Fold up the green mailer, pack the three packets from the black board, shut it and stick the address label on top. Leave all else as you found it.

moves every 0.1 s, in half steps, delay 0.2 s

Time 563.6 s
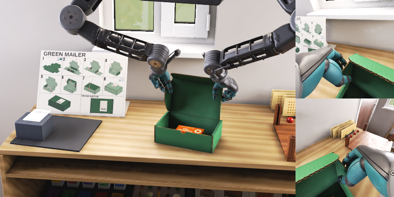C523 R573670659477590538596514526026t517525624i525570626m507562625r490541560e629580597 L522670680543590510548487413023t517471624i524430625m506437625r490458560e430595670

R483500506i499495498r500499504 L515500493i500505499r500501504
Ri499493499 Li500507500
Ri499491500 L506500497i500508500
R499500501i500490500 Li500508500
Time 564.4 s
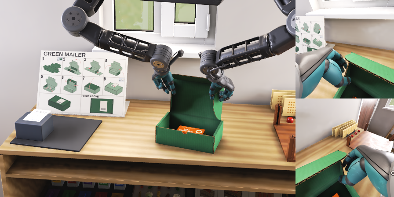C523 R570670661477590538595513526023t516528624i522569625m506565625r490540566e626581597 L525670678543590510548486413023t515472624i523432626m506436625r490459566e432596668

R500500500 L500500500t500506500i501501498m500493500
R518502492500496500500t500503499i500498499m500501500 L482500505500500497500t499510500i501497498m500491500
R536502485500494500500t499492501i501500500m500507501r500500501 L463494509501498499500t499510500i501495499
R542488485t499485501i501503500m500511501r500500502 L464466512500498500500t500504500i500495500
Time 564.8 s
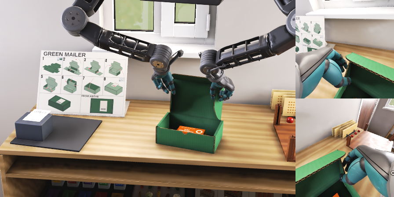C523 R570669660477590538596513526018t516533623i523571626m506562624r490540564e626581597 L524670678543590510548486413024t515473624i524433625m506434625r490459566e432596668

R539470488500498500500i501504500e560472518 L469440512500502500500i500496500e459472519
R532454492500492500500e569472529 L475448512500514500500i499497501
R525448497501486501500i500501500e564464525 L479470516501526499500i500500501
R521462495501478501500e557462524 L481484517501534499500
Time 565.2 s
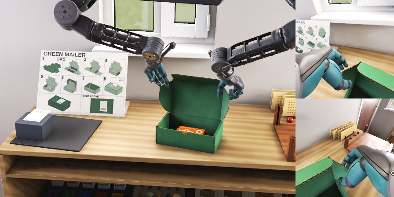C523 R579665657475590537594514530036t515522624i524573625m506572625r490540566e636576599 L516662680544590509547486413039t515481624i524426624m506427625r490459566e424590671

R521482495500470500500 L479490516501536499500i500501500
R524492501501466499500 L481496517501536499500
R527496501503464500500 L482500519501536499500
R526498502501464501500 L484500520501536499500
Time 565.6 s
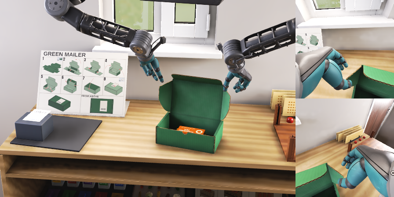C523 R584658656468589532587514547038t515521624i524573625m506573625r490540566e650568605 L512658684546589498524486404039t515480624i524427625m506427625r490459566e415584683

R524500504501466501500 L484502520501536499500
R524502504503466500500 L485504519501538499500
R523504502503466500500 L489504520501538499500
R523504505500466500500 L493506521500536500500
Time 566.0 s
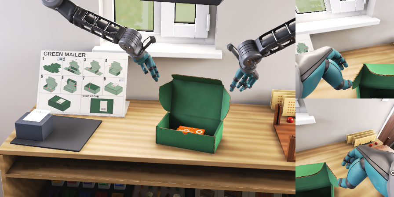C523 R589658656460589524571513569038t515520624i524573625m506573625r490540566e660560613 L509659687544589487496487401039t515480624i524426625m506427625r490459566e409577695

R520506508500466500500 L495510520500536500500
R517508511501464501500 L501514523501536499500
R516510512501464501500 L505516524501536499500
R513512518500466500500 L510516524501536499500
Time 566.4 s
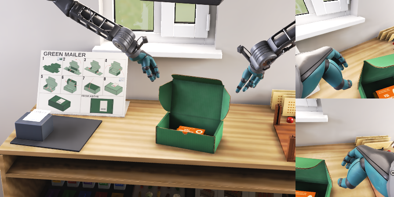C523 R593659657455588514551513585038t515520624i524573625m506573625r490540566e667553620 L507660691540588475469488406039t515480624i524426625m506427625r490459566e406571706

R509514522503466500500 L515518522500536500500
R508516524503466500500 L515520522500538500500
R506518525500466500500 L519520521500536497500
R502518527500466500500 L527522512500530497500
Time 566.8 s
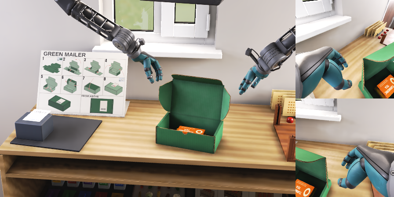C523 R595662660453588504530512595038t515520624i524573625m506573625r490540566e670550625 L509664696533588467447489416039t515480624i524426625m506427625r490459566e406570712

R501518525501466501500 L538524503500522500500
R489522526501472501500 L528516499500512500500
R474524528500480500500
R476516519500488500500
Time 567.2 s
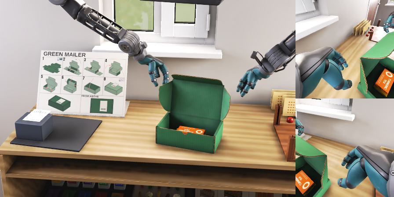C523 R596666666454588491501511599038t515520624i524573625m506573625r490540566e671550627 L516669698526588460428490431039t515480624i524426625m506427625r490459566e410575717

hold
hold
hold
R482500508499500501500 L517500485
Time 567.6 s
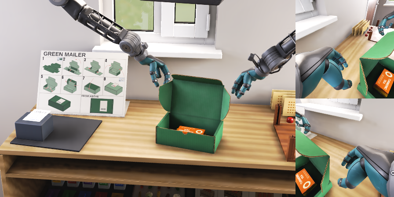C523 R593669669454588488494510599038t515520624i524573625m506573625r490540566e669556626 L516669698525588460428490432039t515480624i524426625m506427625r490459566e411576718

R466500509499498501500 L533498468499498501500e520532494
R460498504 L536496457
R460498495 L531496455
R460498490 L531496455501500499500
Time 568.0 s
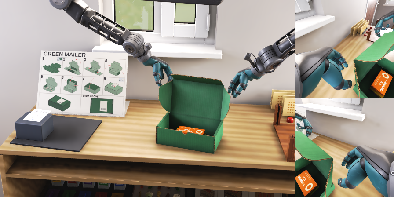C523 R588669670454588487493511599038t515520624i524573625m506573625r490540566e668558625 L520669694525588459429489431039t515480624i524426625m506427625r490459566e413579717

R460496490 L534498458506500497500
R460496495 L517500461517500494500
R460498495504500498500 L498502462525500491500t502499500
R467502482517500494500t503501501e472518462 L491502475518500492500
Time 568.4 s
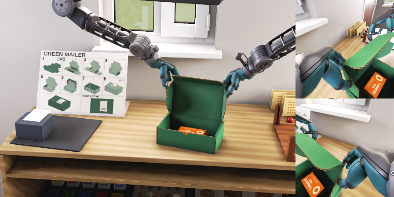C523 R579668669454588487493511599039t513519624i524573625m506573625r490540566e665563623 L527668685527589463428493431039t514481624i524426625m506427625r490459566e417587711

R479502469527500489500 L497500489t502498500
R488500475520500494500t504501501 Li500501500
Rt504501500 Lt502497500
hold
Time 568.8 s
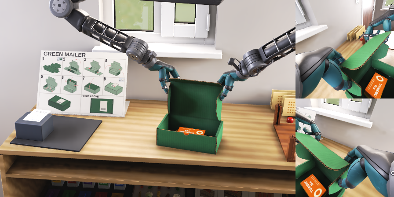C523 R574669666458591496493501600039t513519625i524573625m506573625r490540566e660566617 L526669681530591472428502431041t514482624i524426625m506427625r490459566e416587704

Rt504501500 Lt503496500
hold
Rt504501500
hold
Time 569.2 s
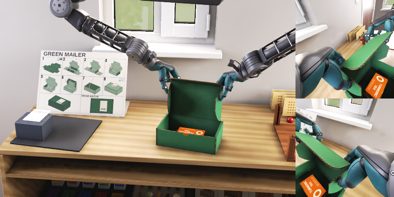C523 R573669665459591499493497600039t514520625i524573625m506573625r490540566e660567616 L526669681530591472428502431040t515481625i524426625m506427625r490459566e416587704

Lt502496499
hold
R498502493504500498500 L498502496504498498500
R495506476515498493500 L491506478517496494500
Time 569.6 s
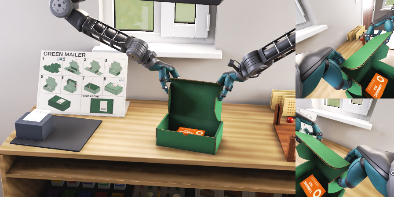C523 R573669665459591499493497600038t515520625i524573625m506573625r490540566e660567616 L526669681530591472428503431039t515480624i524426625m506427625r490459566e416587704

R491510461527496489500 L483510457527496489500
R488512452532496489500 L483512448531496488500
R489512459534498488500t501501500 L486514451534496488500
R489514462534498488500t500501500 L488516455534498488500t501499500
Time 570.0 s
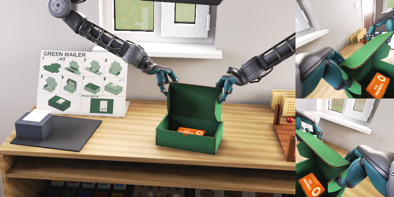C523 R572670659464592512490484598039t517520625i524574625m506573625r490540566e657567613 L524670675535593486430516430038t516478624i524426625m506427625r490459566e415587697

R488516464532498489500 L489518459534500488500i500502500
R488520466532500489500t500501499 L489520465534500488500t501500501
R489518471528500491500t500501499 L491518466529500489500
R493510485517500494500 Lt501500501i500502500
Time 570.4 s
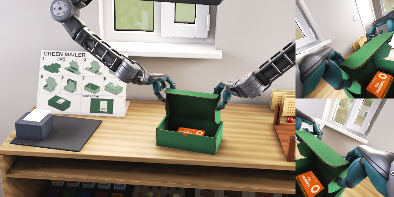C523 R570673652471589534486461591039t516520625i524574625m506573625r490540566e650573609 L521673668544590510433539437037t515478624i524426625m506427625r490459566e419590689

Rt500501500 L500504494504500498500t501500500i500503500
hold
Lt501500500
R498504496504500498500 L498506496504500498500
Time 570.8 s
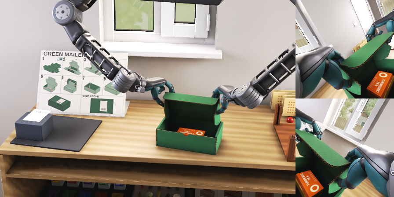C523 R569675649475586544485452586039t515519624i524574625m506573625r490540566e645577606 L520675664547586519435548441038t515480625i524426626m506427625r490459566e422593685

R495516482517500494500t500502500 L494518480517500494500i499502499
R491528469528498491500t500502501 L489528465528498491500
R488532466532498489500 L488532461532498489500
R489534471532498489500 L489534465534498488500
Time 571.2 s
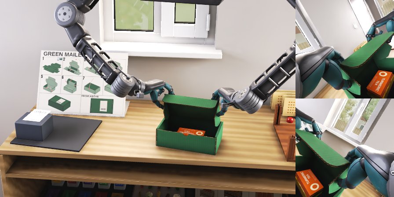C523 R569677647477583551483445582039t515520624i524574625m506573625r490540566e642579606 L519677662549583526437555445039t515480625i524426625m506427625r490459566e424595684

R488534475532500489500t502502500 L492536470535500489500
R491534478532500489500 L494534475534500491500
R492534482532500489500 L492534479531500491500t503499500i501502500
R494532483528500491500 L494532483528500491500
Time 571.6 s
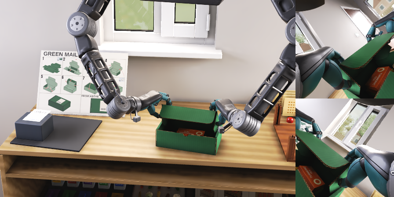C523 R567683641483569570477428566038t514520625i524574625m506573625r490540566e628590605 L517684656556569546443572461039t514480625i523426625m506427625r490459566e437602675

R496520490517500494500i499499500 L497520492517500494500t503499499
R497508497t502501499 Li500503500
hold
hold
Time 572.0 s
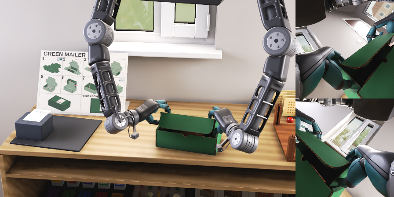C523 R566688639486557581473419552038t514521625i524574625m506573625r490540566e612600610 L516688653559557557447581474039t515480624i524426625m506427625r490459566e454608668

R528484494489502503500t503496500i500503500m500505500 L472494515487498505500t502504500i500497500m500495500
R556466490476502505500t503489500i500510500m500510500 L446486531475496509500t502518500i500482500m500483500
R563454491469504506500t502488500 L439482541469496512500t501520500i499480499
R547442503466512506500t499493500i501506500 L457486551462498514500t499513500i499482498
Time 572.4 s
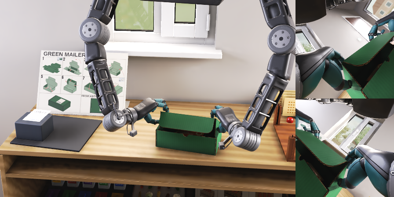C523 R570686638486562578474422557041t516519624i523575625m506576625r490540566e616598609 L512687655557562554445578468043t516482624i524424626m506424625r490459566e450607670

R530430509465518505500t498498500e590412484 L473490557458498515500t498503500i499493499
R523420514460522504500 L480492564454498517500i500501500
R523414519455526504500e582408506 L483492573448498517500i500504501
R510416524453528505500e576426525 L485494577444498518500i501504501
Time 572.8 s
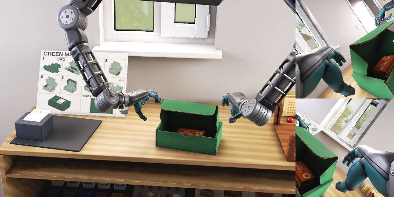C523 R579673638490580559484440578058t516510624i524583626m506583625r490540566e638580603 L504686666548581533439558447076t516498624i523405624m506410625r490459566e427597683

R488432522452528504500e550458528 L492500570441498521500
R465456516452528504500e519490515 L507508554444498521500
R448482511458526504500e486516495 L528522529450498518500
R439498509462522502500e463530478 L544534512455498515500e514518497
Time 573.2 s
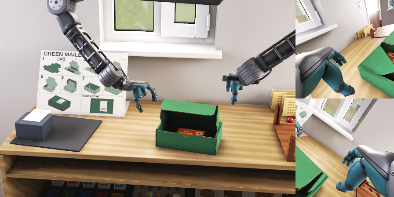C523 R580658641496596527503473596058t515510624i524583626m506583625r490540566e653564606 L501686680534594495434521428073t515497624i524409625m506410625r490459566e414585699

R431504509460522501500e441540466 L552540497462498514500
R417508512455526501500e417552460 L555548486471498511500
R403514518459524502500 L550552482480500506500
R392520524479512502500 L542550476492500503500
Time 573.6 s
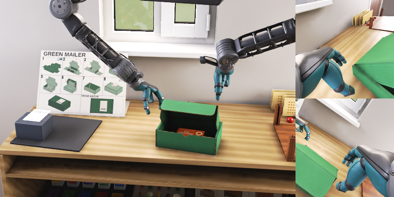C523 R568657642497600501519500598058t515510624i524583626m506583625r490540566e646570603 L509692681525592469434493425073t515497624i524409626m506410625r490459566e416587701

R386528530493504502500 L528538480
R385530531 L514518488
R406524529
R454512517
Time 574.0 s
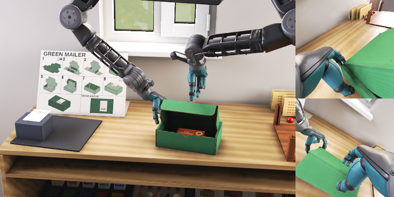C523 R542663647495598482530519594058t515510624i524583626m506583625r490540566e621583596 L518703676523589461434484426073t515497624i524409626m506410625r490459566e425597698

R492504503
hold
hold
R497520492507498498500 L498500496
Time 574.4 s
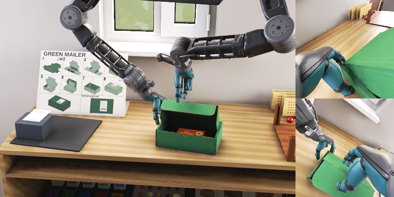C523 R533665650495598482530519594058t515510624i524583626m506583625r490540566e608589597 L519703676523589461435484426073t515497624i524409626m506410625r490459566e426597698

R495540485514498497500 L500500489
R491546478521500492500 L498500484
R490542476527500492500 L498500487500498500500
R489540473531500491500
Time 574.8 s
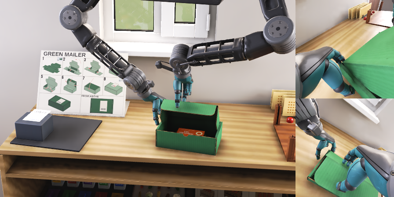C523 R532669648496599487529513595058t515510624i524583626m506583625r490540566e608590598 L518703675523589461434484426073t515497624i524409626m506410625r490459566e426597697

R494538475532500489500t500501500
R497534483534500491500 Li500503500
R500530494532500492500t500502501i499499500
R502528510530500492500
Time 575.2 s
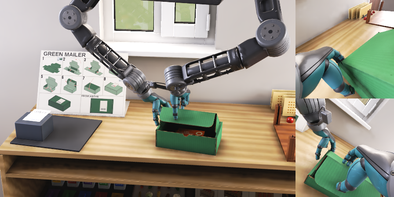C523 R530678644504599510529489595059t515510624i524583626m506583625r490540566e603593600 L518703673523589461435484425074t515497624i524407625m506410625r490459566e426597696

R506528522522500494500 Li500504500
R512528536503500497500e502520521
R515524542486500503500t501507500i500497500m500497500r500500499
R511512529486500503500r500501498
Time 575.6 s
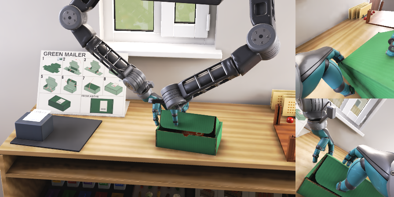C523 R531685647509594532528467590059t514509625i523583626m506583625r490540566e596598605 L518703673523589461435484425074t515497624i524408625m506410625r490459566e426597696

R505504513t501508499r500500497 Li500505501
Rt501508499m500498499r500500497
Rm500499500r500500497 L500500497
R500502503t502507500r500501498
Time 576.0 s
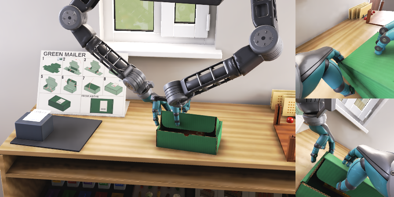C523 R532687651508597525528474592056t514510625i523581626m506581625r490540564e599599606 L518703674523589461435484425074t515497624i523408625m506410625r490459566e426598696

Rr500501498 Li500505501
R501504501500500500500t502504500r500501498 Li500506501
R501514499507498498500t502503500i500501500m501500500
R503526494510496498500t502502500m500501500
R501526490497496500500t501501500r500500501 Li501506500
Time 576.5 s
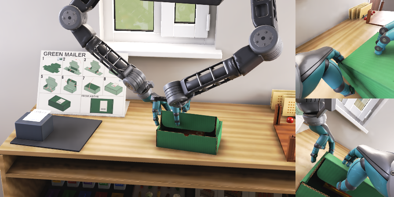C523 R532687651508596525528474592055t514511624i523580625m506581625r490541561e599599606 L518703674523589462435485425073t515497624i523408626m506410625r490459566e426598696

R500520486483498503500i500501500r500499502
R497510475t500505500i500499500
R495498465493502502500t500510500i500497500m500494500
R495494465489502503500i500495500
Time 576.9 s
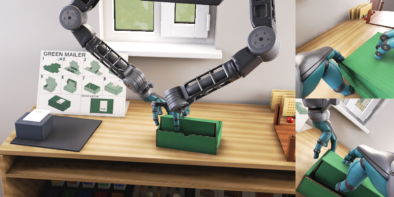C523 R532691649507597525526474593062t515507624i523583625m506585625r490541561e598600607 L518703674523589462435485425073t515497624i524409626m506410625r490459566e426598696

R497498475480500506500t501509500 Li500497500
R498506484470500508500t500506500m500494500 Li500496500
R498510490466500509500t500507499i500496499m500494499e521492492 Li500496500
R500514494470500508500t500508499i500495499m500493499r500501499
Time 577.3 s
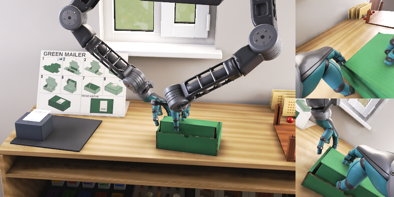C523 R531690643505598518527482595055t515513625i523581625m506584625r490541562e598598604 L518703673523589461435484426071t515497624i524414626m506410625r490459566e426598696

R500518497478500506500t500508499i500495500m500492499r500501498
R500520497485500505500t500504499m500495500r500501497
R500518497489500503500t500490501i500505501m500505501r500499505
R500514500493500502500i500507500m500507501
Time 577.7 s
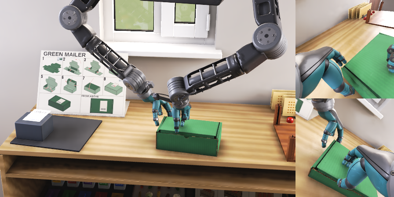C523 R531693641499600497527503596042t515520624i524578625m506577624r490541561e601597603 L518703673523589461435484426072t515497624i524410626m506410625r490459566e426598696

R500500500500500500500i500509501
Ri501509501m500504501
Ri501507500r500500501
Rm500501500
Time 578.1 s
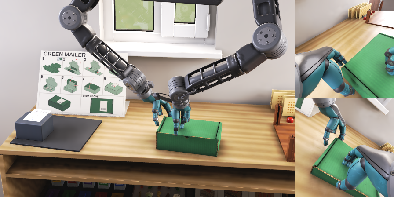C523 R531695640498600493527507596054t515512625i523581625m506581625r490540565e601597603 L518703673523589461435484426072t515497624i524410626m506410625r490459566e426598696

hold
hold
R501506501i500502500
R503510503497500500500i500501500
R504510501
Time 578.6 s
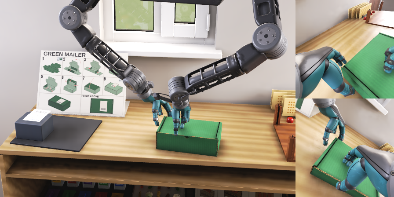C523 R531695640498600494527507596059t515510625i524585625m506583625r490540566e601597603 L518703673523589461435484426072t515497624i524410626m506410625r490459566e426598696

R504510501
Ri500501500
Ri500500501
Rt500502500i500498501m500499501 L499498501t500497500i499501500m500502500
R514482502494496503500t500511500i500488501m500489501 L469476506500500506500t500487500i499510500m500512500
R528444508493494507500i500488500m500488500 L425446515500502511500
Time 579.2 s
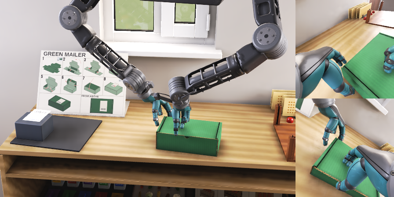C523 R531695640498600494527507596058t515510625i524584625m506582625r490540566e601597603 L518703673523589461435484426072t515497624i524410626m506410625r490459566e426598696

R554434518496486518500t500511500i500488500m500487500 L394434510499506524500t500488500i500510500m500512500
R587458530498478528500t500511499i500486499m500487499 L384438497498508537500t500497500m500505500
R611478537497472533500t500510500i500488500m500495500 L387450494497510544500t500498500i500505500m500503500e457434548
R611480540497472535500t500510500i500494500m500494500 L380462493494512547500t500501500i500502500e469440545
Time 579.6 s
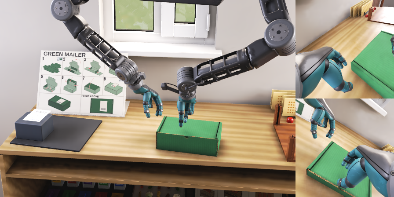C523 R536686642491599490521511597036t515521625i524572626m506570626r490540566e614592601 L503694675513591461436478427050t515485624i523420626m506421625r490459566e416587702

R608480540498472537500t500503500i500497500m500497500 L373474500490512548500t501490499i500506499m500506499r500500499
R607482538497472535500t500502500m500499500 L373482503487510548500t500499500i500502500m500501500r500501500
R576488528498480526500t500507497i499494498m500496498r500500499 L373496509483510550500t500499500i500501500
R530494509t500502499i500499499m500499499r501500500 L370508517477510550500r500500501
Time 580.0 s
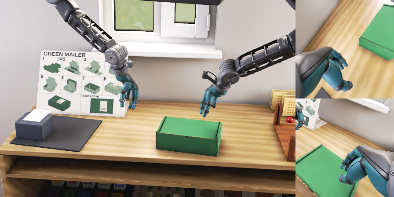C523 R560681650469594484496516599016t516531625i524562626m506562626r490540566e647580611 L476684674479588457441454433043t515482624i523424626m506425625r490459566e408573711

R501500499t500507498i499497499m500495499r500500499 L368520523471508547500
Rt501510497i499496499m500494498r500500497 L372528530469504545500
Rt502517494i499492498m499492497 L375538536464502540500
Rt499495502i501503501m500504501r500500499 L375544538461498535500
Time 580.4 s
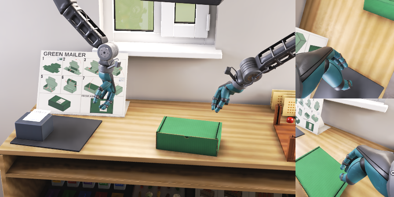C523 R569679653460589480486516598009t516535623i523559624m506560624r490540566e657573617 L450684676451570449456429445041t515481624i523426626m506425625r490460566e406567717

Rr500500503 L375546541461492526500
L375544538465486516500
Rm500502501 L390534534475488509500
L412520526487492505500
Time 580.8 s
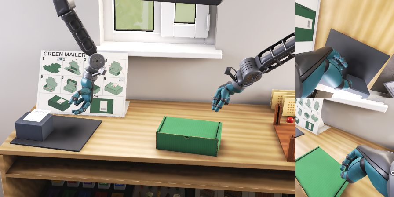C523 R569679653460589480486515598005t515538623i524558625m506559624r490540564e657573617 L419692683435534431482406471041t515481624i523425626m506425625r490460566e408570720

L427510522494496500500
L431502517497498500500
L452500512
L480500506500500500500
